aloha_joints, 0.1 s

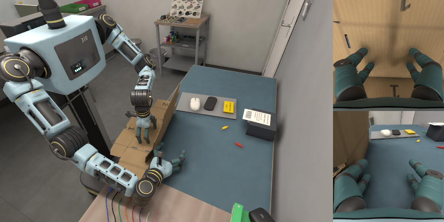R joints 35 13 -11 41 93 -86 -15, 548 -106 836, 7 96 -26, 100 -7 1, 84, tips 19 -50 131, 19 50 131, -19 50 131, -19 -50 131. L joints 44 6 -69 89 43 -99 -15, 396 -38 817, 1 0 -100, -9 100 0, 84, tips 19 50 131, 19 -50 131, -19 -41 132, -19 50 132. Torso joints 712. Base. Camera 724 -505 1467, -32 67 -67, 92 38 -6
[0.768, 0.112, -1.203, 1.552, 0.747, -1.726, -0.268, 0.75, 0.019, 0.050, 0.131, 0.019, -0.050, 0.131, -0.019, -0.041, 0.132, -0.019, 0.050, 0.132, 0.613, 0.232, -0.189, 0.712, 1.629, -1.494, -0.255, 0.75, 0.019, -0.050, 0.131, 0.019, 0.050, 0.131, -0.019, 0.050, 0.131, -0.019, -0.050, 0.131, 0.712, 0.000, 0.000, 0.000]

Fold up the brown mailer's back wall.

[0.771, 0.106, -1.213, 1.519, 0.755, -1.707, -0.316, 0.75, 0.019, 0.050, 0.131, 0.019, -0.050, 0.131, -0.019, -0.063, 0.129, -0.019, 0.050, 0.132, 0.633, 0.229, -0.206, 0.699, 1.627, -1.549, -0.305, 0.77, 0.019, -0.052, 0.131, 0.019, 0.050, 0.131, -0.019, 0.050, 0.131, -0.019, -0.050, 0.131, 0.711, 0.000, 0.000, 0.000]
